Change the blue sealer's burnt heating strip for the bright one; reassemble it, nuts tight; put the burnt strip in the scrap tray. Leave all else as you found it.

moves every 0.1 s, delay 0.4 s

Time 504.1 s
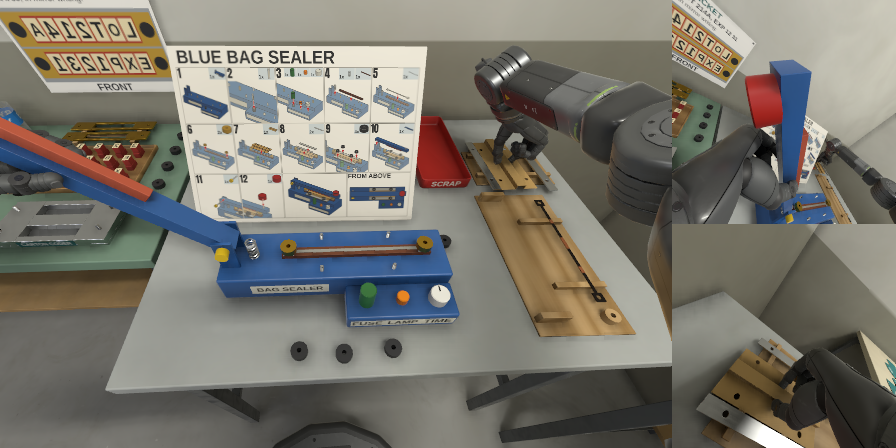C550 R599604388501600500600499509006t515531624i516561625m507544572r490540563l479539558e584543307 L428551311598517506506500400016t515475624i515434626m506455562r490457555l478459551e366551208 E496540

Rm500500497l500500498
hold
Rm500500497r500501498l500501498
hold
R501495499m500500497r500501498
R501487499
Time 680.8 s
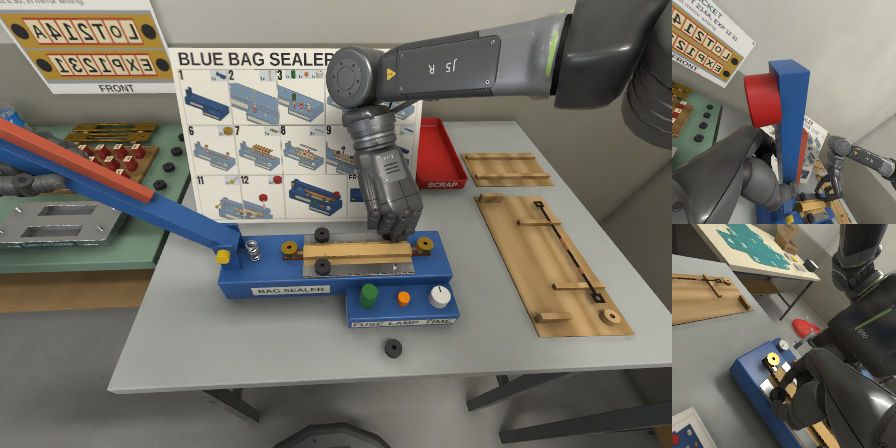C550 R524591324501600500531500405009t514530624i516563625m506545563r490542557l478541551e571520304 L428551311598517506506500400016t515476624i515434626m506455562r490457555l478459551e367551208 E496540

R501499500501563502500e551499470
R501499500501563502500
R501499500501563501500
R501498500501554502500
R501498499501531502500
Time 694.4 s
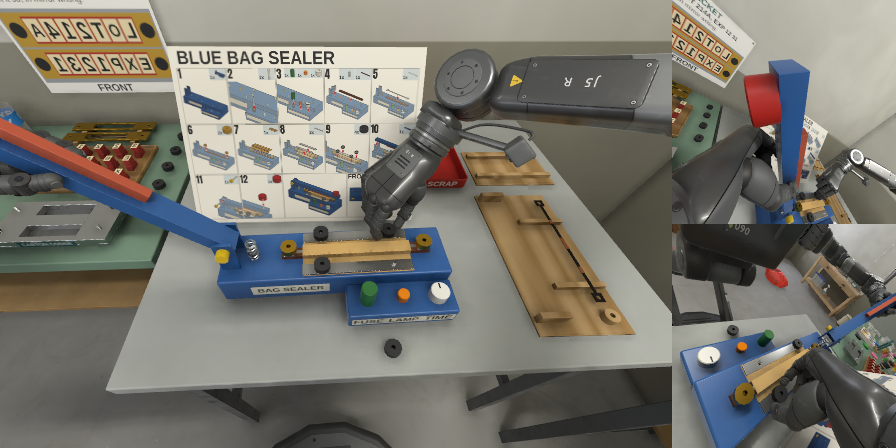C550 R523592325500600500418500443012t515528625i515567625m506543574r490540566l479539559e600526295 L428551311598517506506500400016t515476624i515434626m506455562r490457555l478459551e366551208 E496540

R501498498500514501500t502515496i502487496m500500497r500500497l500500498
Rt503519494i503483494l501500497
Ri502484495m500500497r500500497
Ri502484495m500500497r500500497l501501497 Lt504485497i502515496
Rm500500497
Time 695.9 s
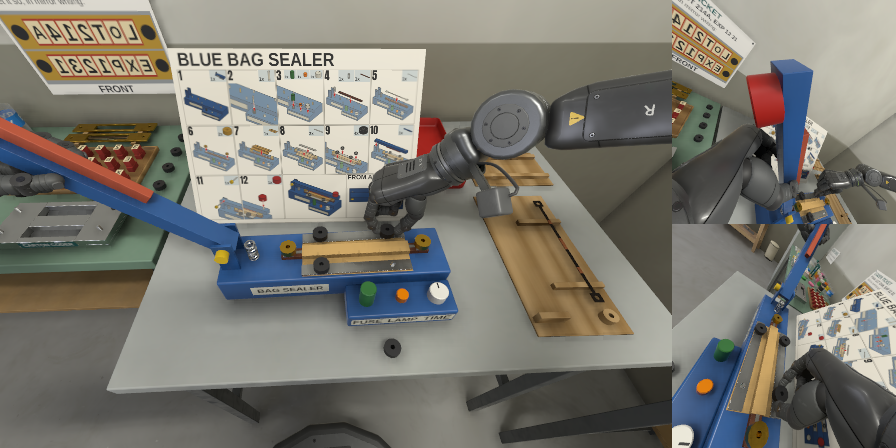C550 R523592325501600500403500523008t510531624i517564625m506544565r490541558l479540552e606510283 L428551311598517506506500400016t516476624i515434626m506455562r490457555l478459551e366551209 E496540

R501499499500501500500t503506499i500495499 Lt502485497
Rt500499500i500501500r500499500
R501497499500499500500t500499500i500501500r500499501
R501488498500493500500t500498500i500502500
R501480494500484500500i500502500
R501480487500467500500t501494500i500505500m500500501r500500501l500499501
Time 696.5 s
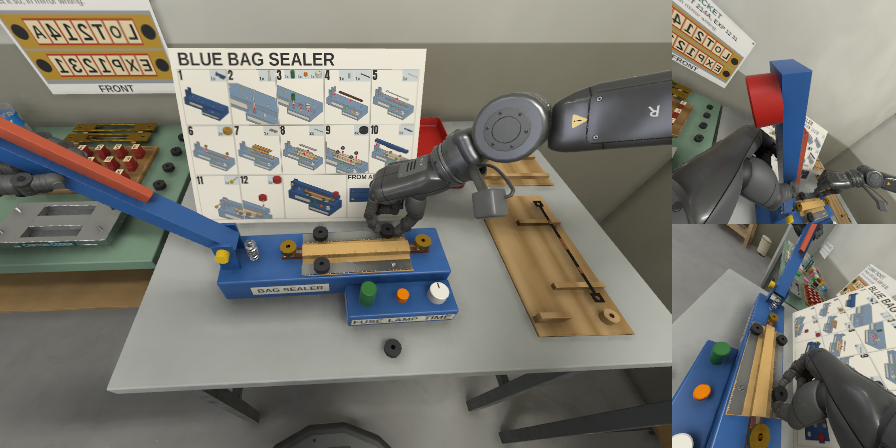C550 R523592325500600500403500526009t511530624i517564625m506545563r490542556l478541551e605509282 L428551312598517506506500400016t516476624i515434626m506455562r490457555l478459551e366551208 E496540

R502486480500452500500t502494500i499504500m500499505r500500502l500499504
R502492475500443500500t503496500m500500506r500499506l500499503
R501496472500442500500t503499500i499501500m500500506r500499504l501498503
R500498469500441500500m500500506l501499504e473507524
R500499469499442499500m500499505r500500502
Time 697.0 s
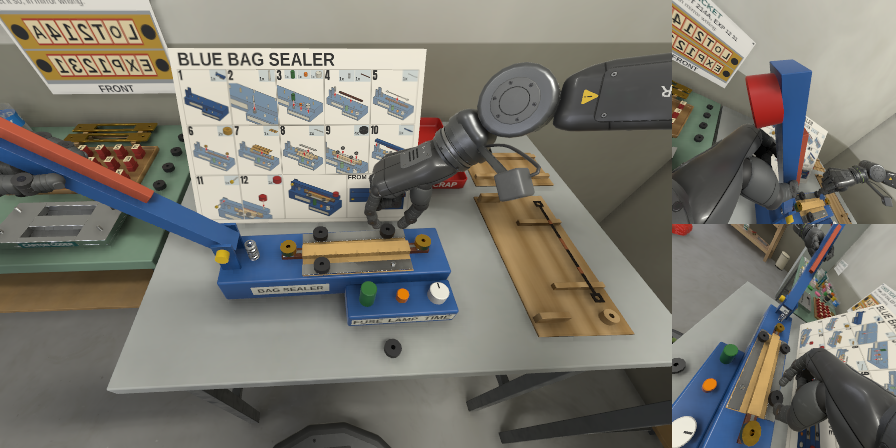C550 R523585322501600500400501493017t511525625i517569626m506545563r490541557l478541552e608518285 L428551312598517506506500400016t515476624i515434626m506455562r490457555l478459551e366551208 E496540

R500499469499441499500t501500500m500500502l500501503
R500500470500441499500m500500502r500500502l500500502
R501500470500442499500r500500502e465497516
R501500470500443499500r500500502e464494513
R500501470500442499500e465494511
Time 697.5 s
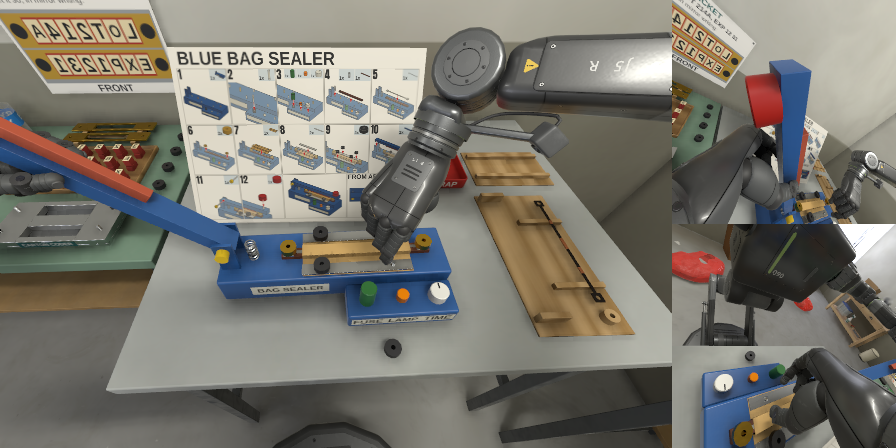C550 R524583307500600501456501410019t514523624i516571626m506544573r490540563l479539558e596522296 L428551311598517506506500400016t515476624i515434626m506455562r490457555l478459551e366551208 E496540

R500504470500442499500e465496510
R501510473499442499500e464491506
R501514477500442500500e463480499 Lt501485496
R501519483500442500500e464483498
R501522489500446500500e471496502
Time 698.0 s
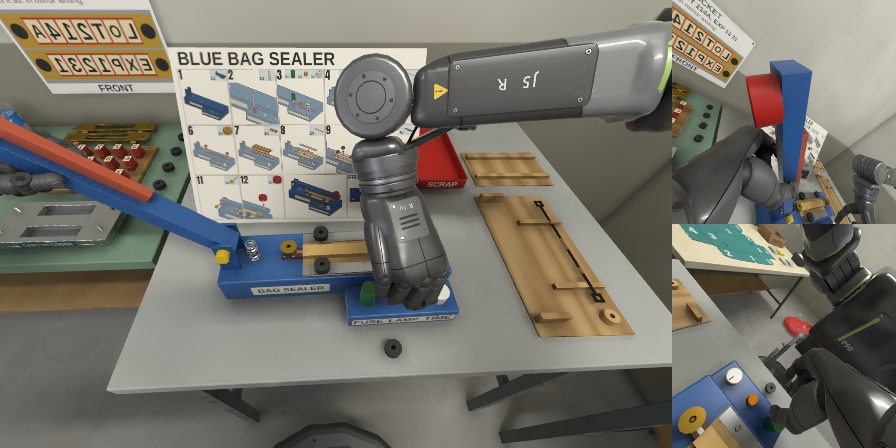C550 R524584292500600501555501417019t515523624i516571626m506544574r490540565l478539559e579520302 L428551311598517506506500400016t515476624i515434626m506455562r490457555l478459551e366551208 E496540

R501526495499465499500e478508506
R501527498499485500500e486516508
R501521500e491514506
R501511499
R502504499
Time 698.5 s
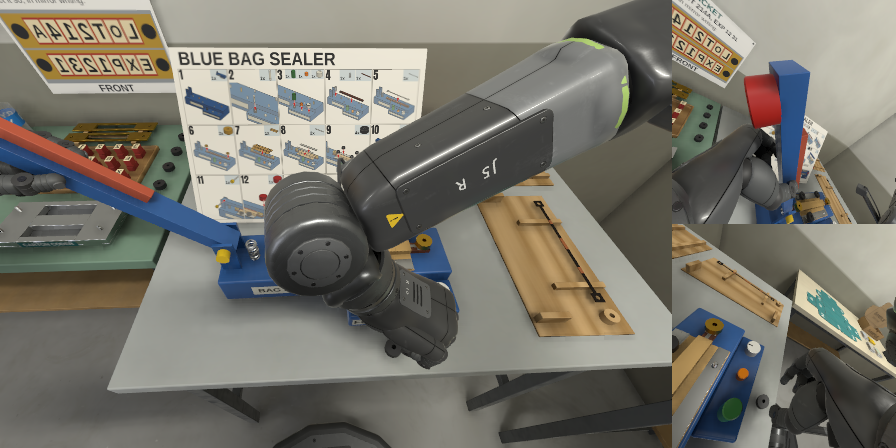C550 R524592284500600501600500495019t515523624i516571626m506544574r490540566l478539559e565515303 L428551312598517506506500400016t514475624i515434626m506455562r490457555l478459551e367551209 E496540

hold
hold
hold
hold
hold
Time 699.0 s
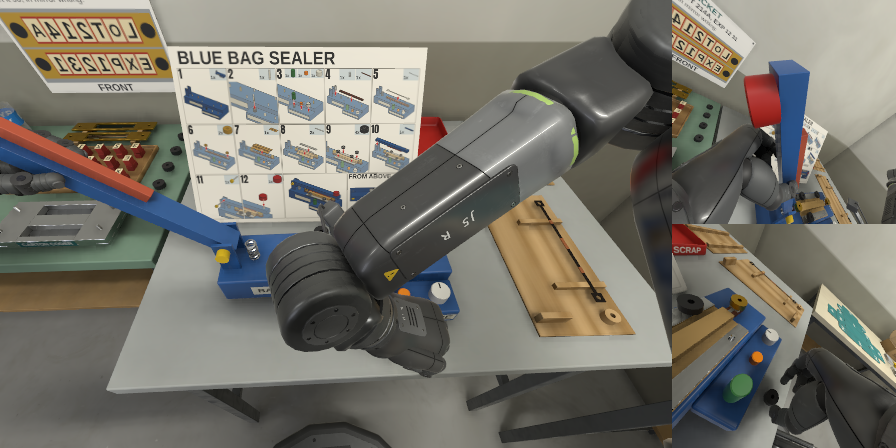C550 R524601283500600500600500508019t515523624i516571626m506544574r490540566l478539559e561520305 L428551311598517506506500400016t514475624i515434626m506455562r490457555l478459551e366551208 E496540

hold
R501506499
R501512499
R501513499
R501510500
R501506499
hold
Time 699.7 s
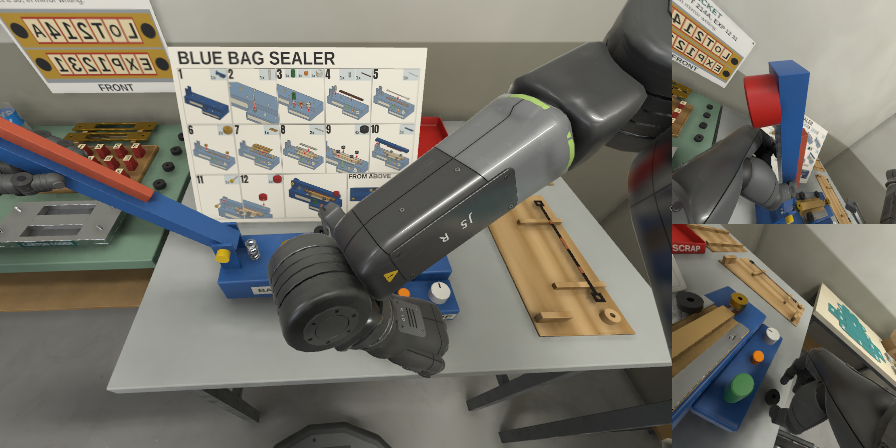C550 R524604283500600500600500508019t515523624i516571626m506544574r490540566l478539559e561522306 L428551311598517506506500400016t514475624i515434626m506455562r490457555l478459551e366551208 E496540

hold
hold
Rt500505500i499495500
Lt503486496
Rt500505500i500494500
Rt500505500i500494500
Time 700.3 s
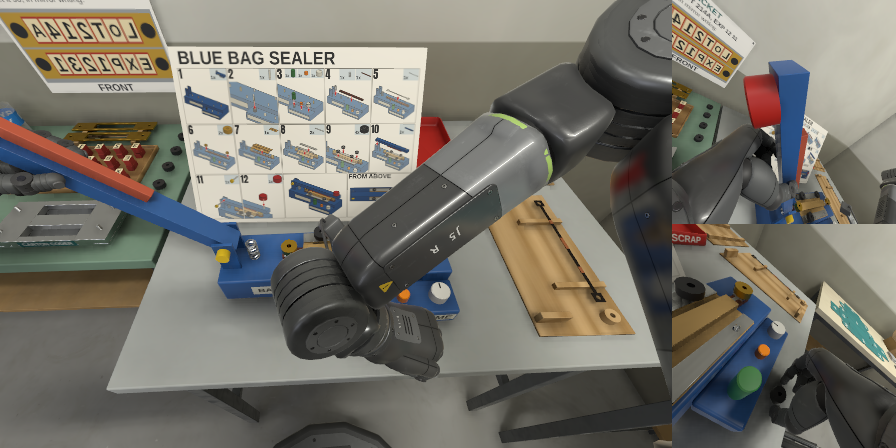C550 R524607283500600500600500508019t515523624i516571626m506544574r490540566l478539559e560524306 L428551311598517506506500400016t514475624i515434626m506455562r490457555l478459551e366551208 E496540

Rt500505500i501494500
Rt500501500i500498500
Rt501505498i501494498m500500499
Rt501509497i501490497m500500497r500500497l501500498
R501498499t501512496i502488496
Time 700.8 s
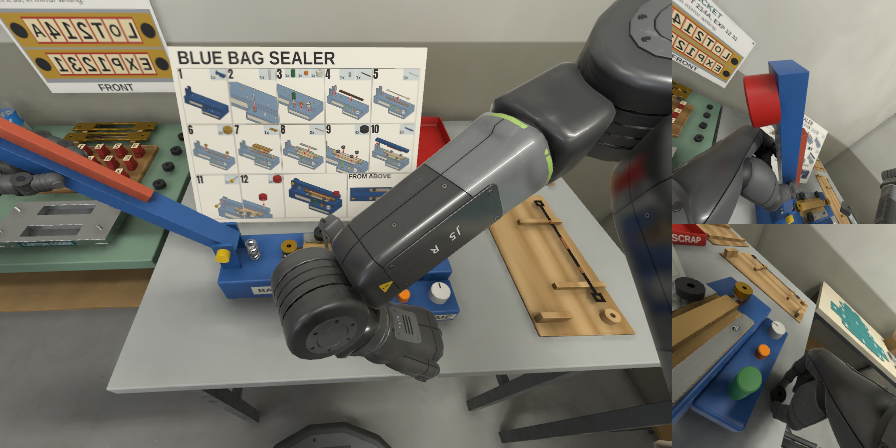C550 R524607283500600500600500508010t515529625i515564626m506544574r490540566l478539559e560524306 L428551311598517506506500400016t515475624i515434626m506455562r490457555l478459551e366551208 E496540

R501487499m500500497r500500497l501501497
R501473500t501512497m500500497r500500497l501500497
R501459502m500500497
R501453505500498500500m500500497r500500497l500500498e513471485
R502458515500491500500e514466481
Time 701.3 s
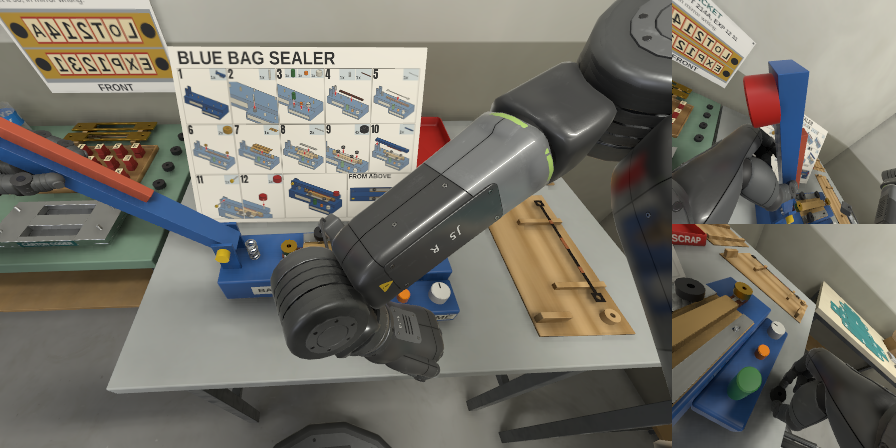C550 R524605283500600500600500508009t515529624i516562625m507544571r490540563l479539557e561522306 L428551311598517506506500400016t515475624i515434626m506455562r490457555l478459551e366551208 E496540

R502470524500482500500m500500497r500501497l500500498e510465478
R502482527501467500500e508464474
R502491524501454500500m500500497r500501498l500501498e514477480
R502497520501448499500e526494490
R502499520501447500500m500501498r499501499e539508495
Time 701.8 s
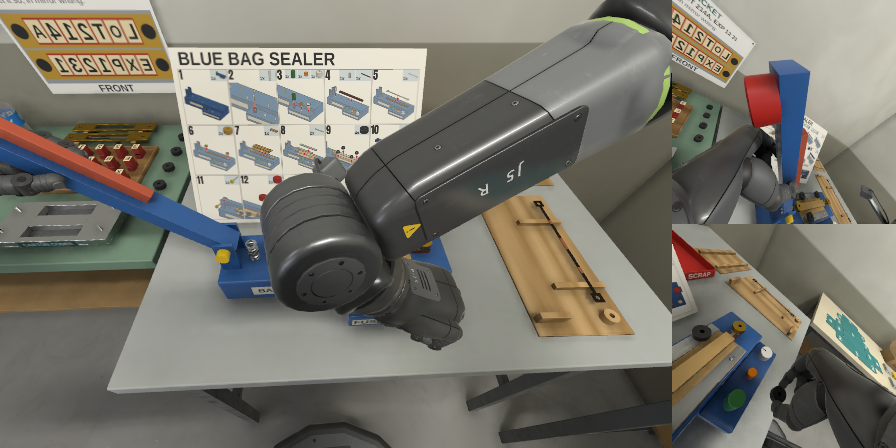C550 R524586290500600500598500521009t515529624i516563625m507544567r490540559l479539554e568507298 L428551312598517506506500400016t515475624i515434626m506455562r490457555l478459551e366551208 E496540

R502500520500447500500e549515494
R502500520500446500500m500501499r500501499l500501499e559527493
R502501517501446500500
R502502515501446500500
R502503512501448500500t502512497r499501499
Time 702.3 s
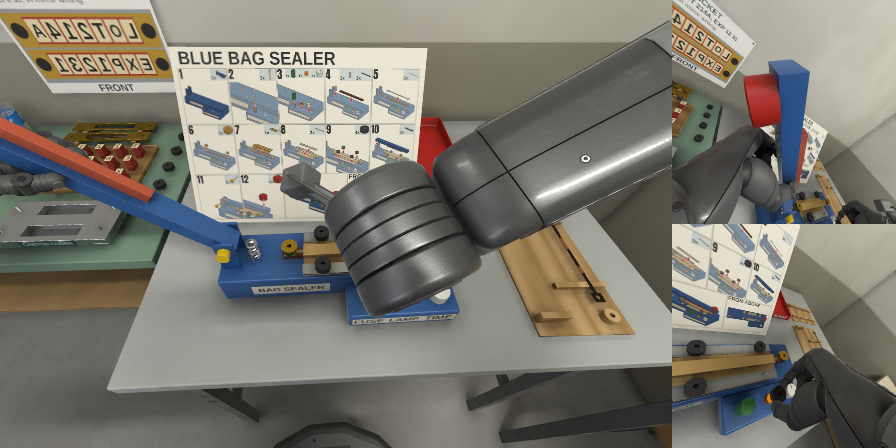C550 R524583301500600500546500589009t515529624i516563625m507545563r490541557l479540552e584505292 L428551311598517506506500400016t515475624i515434626m506455562r490457555l478459551e366551208 E496540

R501503510501451501500e547532474
R501504506500453501500e537526476
R501505502500456501500
R501505501500464501500
R501506500501479501500
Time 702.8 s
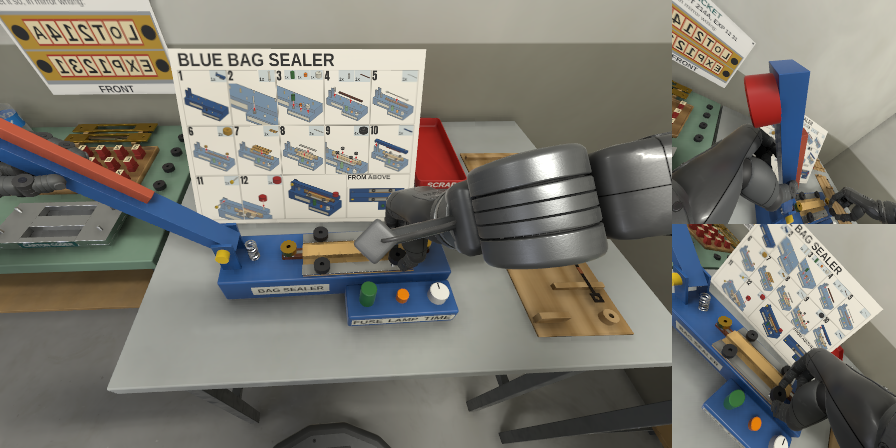C550 R524585309501600500457500590009t515530624i516563625m507545563r490542556l478541551e613522283 L428551311598517506506500400016t515475624i515434626m506455562r490457555l478459551e366551208 E496540

R501505499
hold
hold
hold
hold
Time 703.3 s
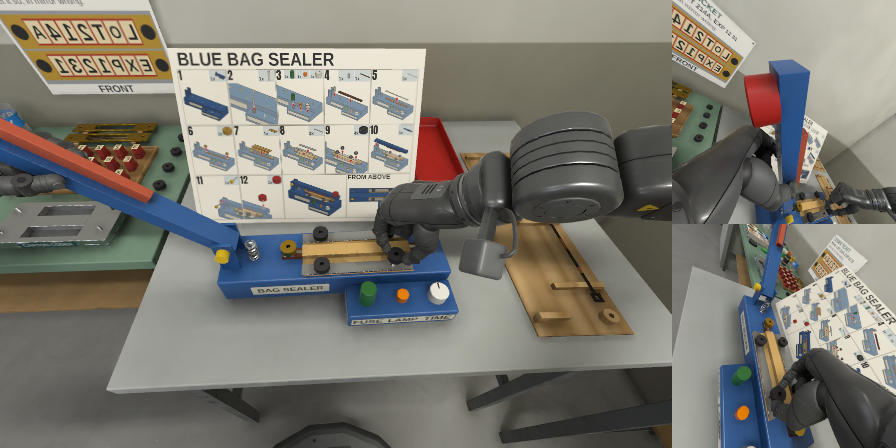C550 R524588310500600501419500558009t516530624i516563625m507545563r489542556l478541551e621530278 L428551312598517506506500400016t515476624i515434626m506455562r490457555l478459551e366551208 E496540

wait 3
R501501500499500500500
R501503500
R501504500
R501504500
R501503500
R501502499
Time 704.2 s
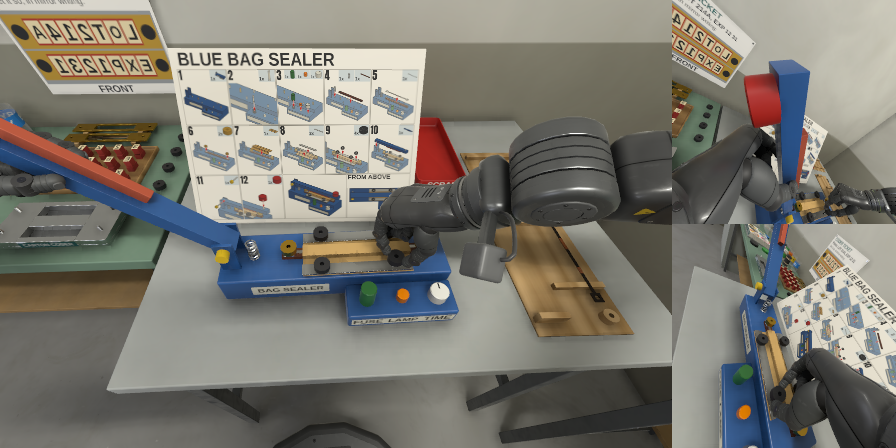C550 R525589310500600500419500558009t516530624i516563625m507545563r489542556l478541551e621530278 L428551312598517506506500400016t515476624i515434626m506455562r490457555l478459551e366551208 E496540

R501501499
hold
hold
R501500499500516500500
R501500499499533500500
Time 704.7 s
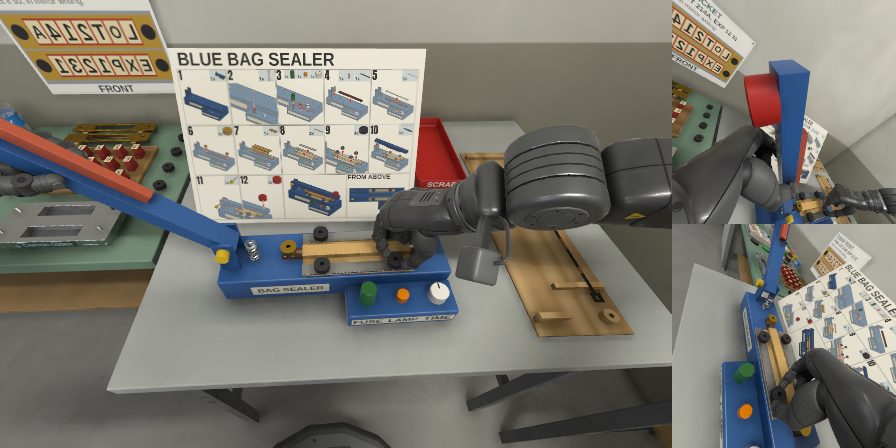C550 R525591311500600500419500558010t516529624i516563625m507545563r489542556l478541551e621531279 L428551312598517506506500400016t515476624i515434626m506455562r490457555l478459551e366551208 E496540

R500499499500541500500
R500500499500546500500
R500500499500550500500
R500500500500555500500e445479535
R500500500500559500500 Lt504486497
R500500500500561499500e435482528
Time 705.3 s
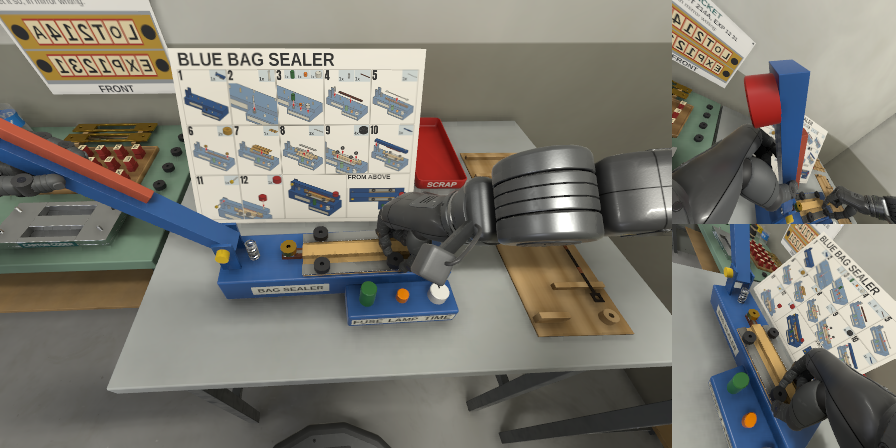C550 R525591311500600499445501584009t515530624i516563625m507545563r489542556l478541551e616528283 L428551312598517506506500400016t515476624i515434626m506455562r490457555l478459551e366551208 E496540

R500500500499563499500e436476517
R500500500499563499500t505512497r500501500e441470506
R501499500500564499500e448474500
R501499500500563499500
R500500500500563500500e478503506
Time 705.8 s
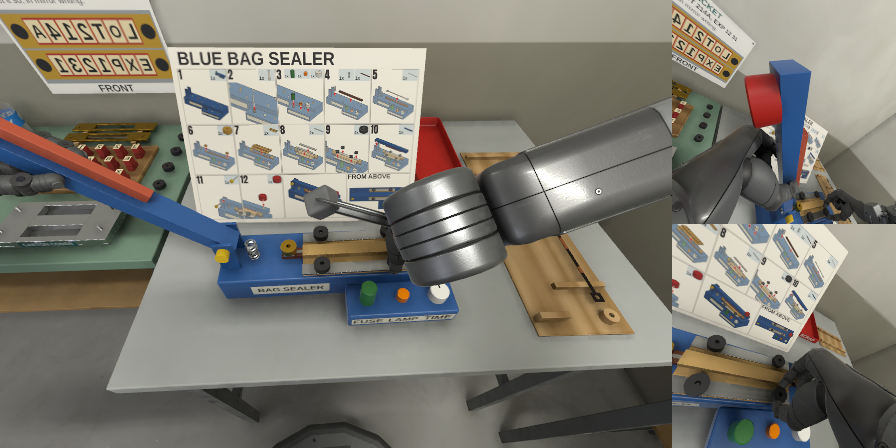C550 R525590310499600499549501587009t513529624i516562625m507545563r489542556l478541551e584516299 L428551311598517506506500400016t515476624i515434626m506455562r490457555l478459551e366551208 E496540

R500500501499563500500t506512497i501489497
R501500501499563500500e497508505
R501500501500563501500
R501499501500563501500
R501500501500563501500
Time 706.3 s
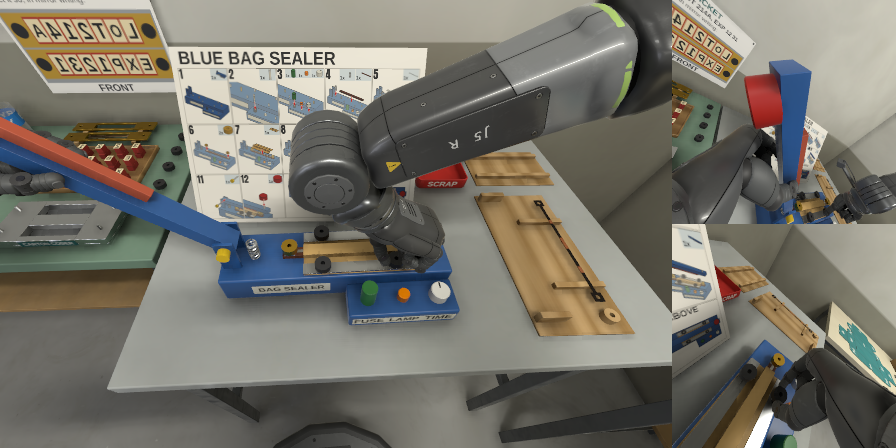C550 R525590310500600500600500493009t513530624i516563625m507545563r490543556l478541551e568512301 L428551311598517506506500400016t515476624i515434626m506455562r490457555l478459551e367551208 E496540

R501500501500563501500
R501499501500563501500
R501500501500563501500
R501500501500564501500e551506480
R502499500500564501500e555509475
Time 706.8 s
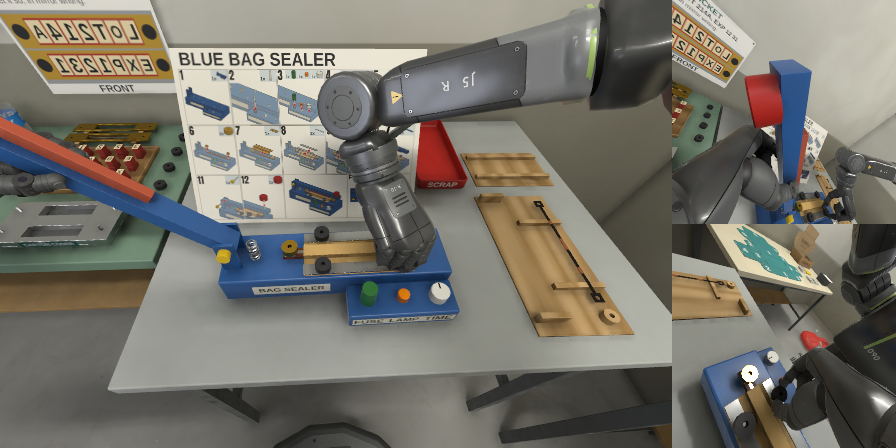C550 R525591310501600500547500412009t515530624i515564626m507545563r490543556l478541551e574515301 L428551312598517506506500400016t516476624i515434626m506455562r490457555l478459551e367551209 E496540

R502499500500564501500e555510470
R502499500501563501500
R501499500501564501500 Lt502485497
R500499500501563501500e509459461
R501498499501547502500t502510497
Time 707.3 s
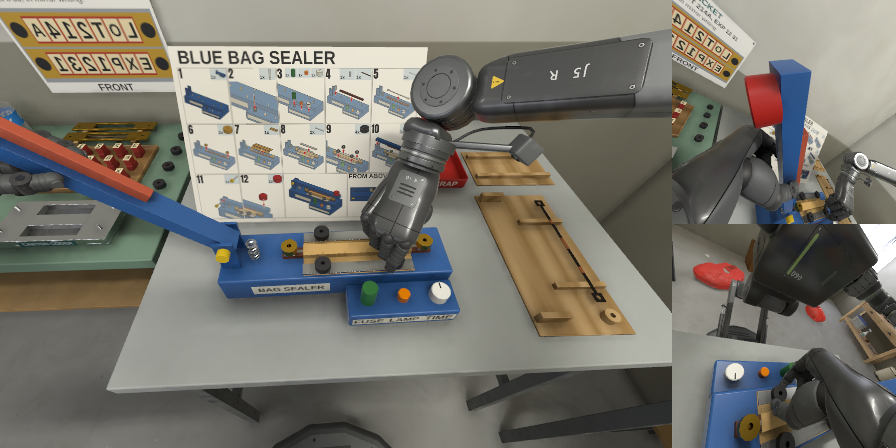C550 R525590310501600499433500426009t516531624i515564626m507545563r490543556l478541551e602518290 L428551311598517506506500400016t516476624i515434626m506455562r490457555l478459551e366551208 E496540

R501498499501523502500
hold
hold
hold
Rt501511498
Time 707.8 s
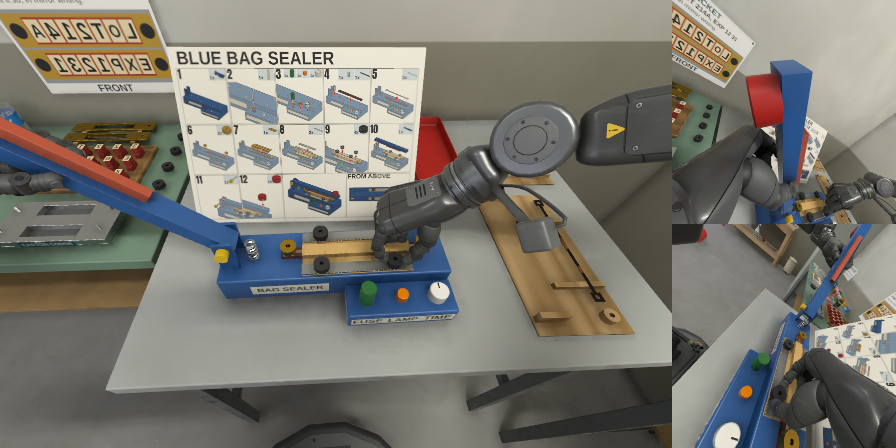C550 R525590310501600499401501511009t517530624i515564626m507545563r490543556l478541551e608506276 L428551311598517506506500400016t515476624i515434626m506455562r490457555l478459551e366551208 E496540

R500498499t501505499i501494499
R500497499500497500500t500500499i500501500e505507502
R500497499500482500500t500499500e513528512
R501498499500464500500t501499500i500502500
R502499500500452500500t500499500i500502500
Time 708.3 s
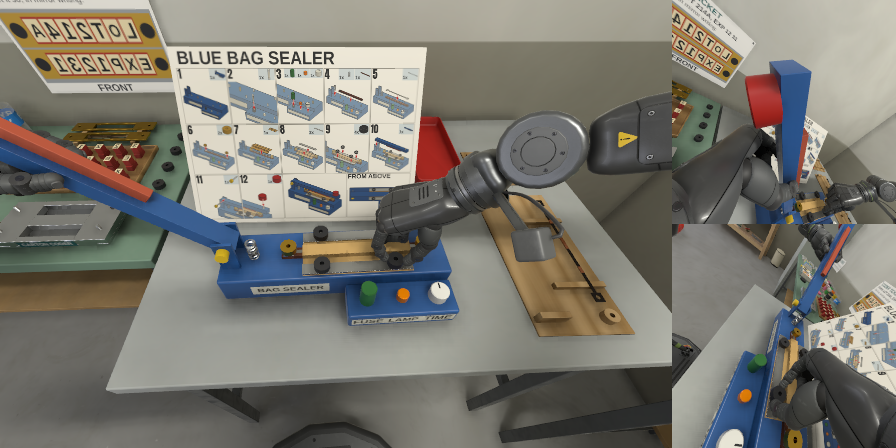C550 R525590310500600500401500516010t516529625i515563626m507545563r490543556l478541551e608504275 L428551311598517506506500400016t515476624i515434626m506455562r490457555l478459551e366551208 E496540

R502499500500445500500t500498500i500503500
R501500499500440500500t499496500i500505500m500500503r500500503l500499503
R500500499500437500500t499497500i500504500m500498507r500497506e458510536
R500500499500437500500t499498500i500502500m500498507r500499504l501497504
R501499498500438500500t499500500m500499507r500498505l501499504
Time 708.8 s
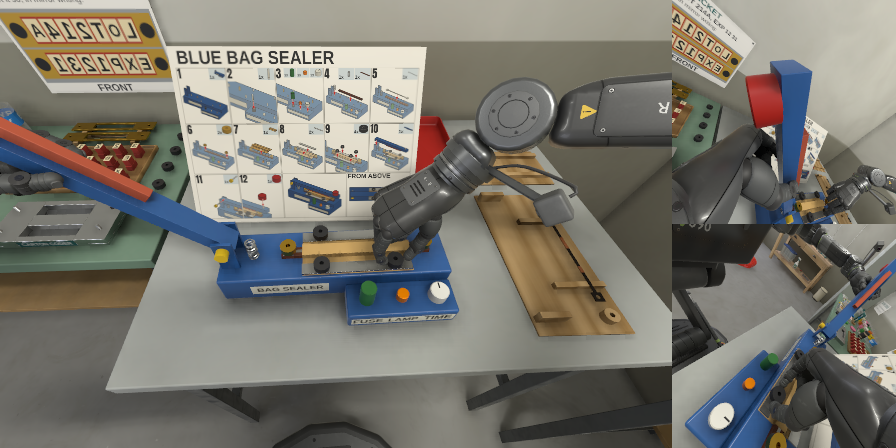C550 R524590310501600500412500453014t517527624i515567626m507545563r490543556l478541551e608520287 L428551311598517506506500400016t515476624i515434626m506455562r490457555l478459551e366551208 E496540

R502499498500438500500t499500500m499500505r500499505l501499504e453497520
R502499499500437499500m499500502l500501503
R501499499501437499500m500500502l500500502
R501500499501437500500r500500501e466487504
R502499499501438500500e468472495
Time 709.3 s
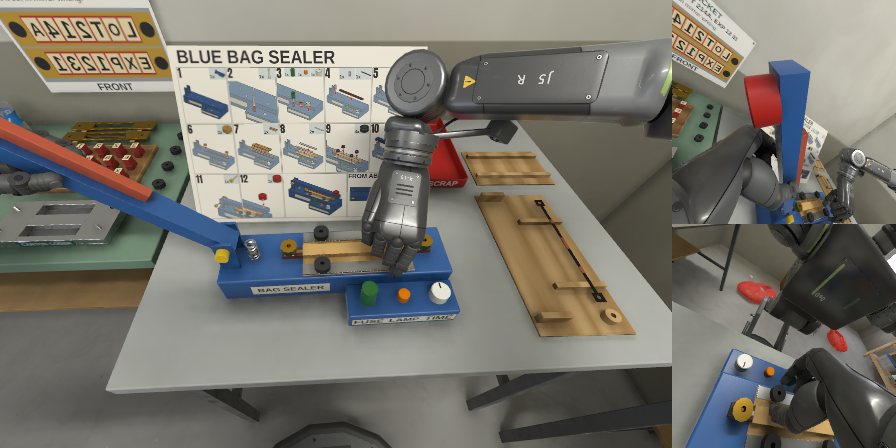C550 R524590310499600500503500400018t516524624i515570626m507543572r490540563l479539557e586523301 L428551311598517506506500400016t515476624i515434626m506455562r490457555l478459551e366551208 E496540

R502498499501437499500l501500501e472465489
R502499499501437499500e485475490
R501499499500438500500
R501499499500438500500e510491493
R501499499500438500500
